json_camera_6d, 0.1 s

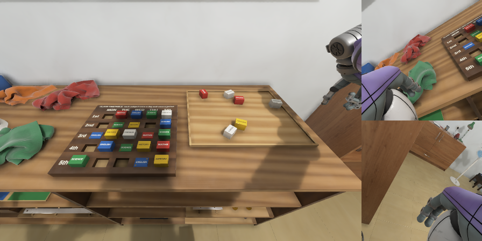R 574 -63 478, 0 71 70, 94 24 -24, 54, tips 14 12 125, 23 81 126, 6 82 125, -10 41 66. L -499 142 163, 0 72 70, 18 69 -70, 96, tips 15 12 123, 21 -106 124, 4 -106 125, -13 -107 122. Base. Head -10 44. Camera 1208, 0 -72 -70
{"right": {"position": [0.574, -0.063, 0.478], "rotation": [0.333, -0.661, 0.672, 0.943, 0.236, -0.235], "gripper": 0.054, "thumb": [0.014, 0.012, 0.125], "index": [0.023, 0.081, 0.126], "middle": [0.006, 0.082, 0.125], "ring": [-0.010, 0.041, 0.066]}, "left": {"position": [-0.499, 0.142, 0.163], "rotation": [0.984, -0.125, 0.127, 0.179, 0.686, -0.705], "gripper": 0.096, "thumb": [0.015, 0.012, 0.123], "index": [0.021, -0.106, 0.124], "middle": [0.004, -0.106, 0.125], "ring": [-0.013, -0.107, 0.122]}, "base": [0.000, 0.000, 0.000], "head": [-0.179, 0.774]}

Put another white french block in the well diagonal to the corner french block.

{"right": {"position": [0.573, -0.063, 0.478], "rotation": [0.332, -0.662, 0.672, 0.943, 0.234, -0.235], "gripper": 0.054, "thumb": [0.015, 0.012, 0.125], "index": [0.023, 0.081, 0.126], "middle": [0.006, 0.082, 0.125], "ring": [-0.010, 0.041, 0.066]}, "left": {"position": [-0.499, 0.142, 0.163], "rotation": [0.984, -0.125, 0.127, 0.179, 0.686, -0.705], "gripper": 0.096, "thumb": [0.015, 0.012, 0.123], "index": [0.021, -0.106, 0.124], "middle": [0.004, -0.106, 0.125], "ring": [-0.013, -0.107, 0.122]}, "base": [0.001, 0.000, 0.003], "head": [-0.178, 0.774]}
